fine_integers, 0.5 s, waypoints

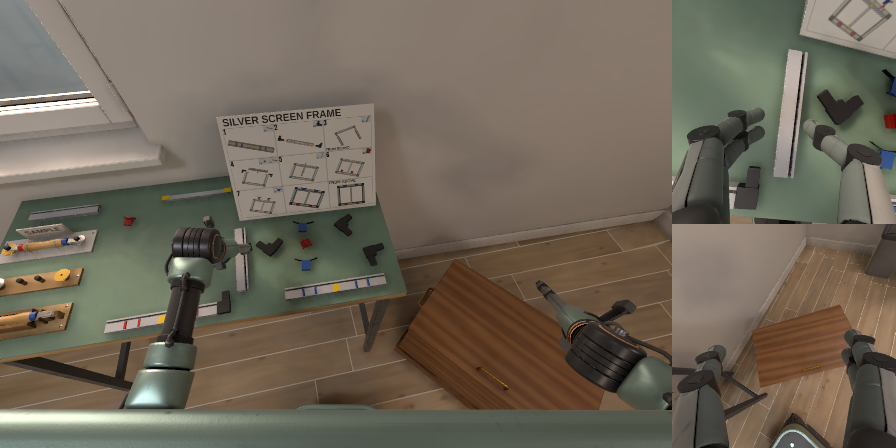R 336 -485 153, 50 -46 -73, -77 -63 -13, 126, tips 0 -75 146, 12 74 147, -12 74 147. L 520 273 65, 41 6 -91, 28 -96 7, 43, tips 0 30 146, 12 -29 147, -12 -29 147. Base. Head 0 56. Camera 123 -1 801, 56 0 -83, 0 -100 0
33639,-48517,15295,24536,-12394,10364,12610,0,-7493,14556,1151,7366,14673,-1151,7366,14673,51966,27302,6501,30323,4548,6593,4255,0,3036,14554,1151,-2915,14673,-1152,-2942,14700,0,0,0,17,9779

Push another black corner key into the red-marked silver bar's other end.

33641,-48510,15293,24524,-12381,10373,12610,0,-7487,14560,1151,7360,14675,-1152,7360,14675,56613,22487,5672,28289,12369,1948,4252,0,3053,14554,1152,-2890,14665,-1152,-2951,14693,0,-10,-1,14,9778
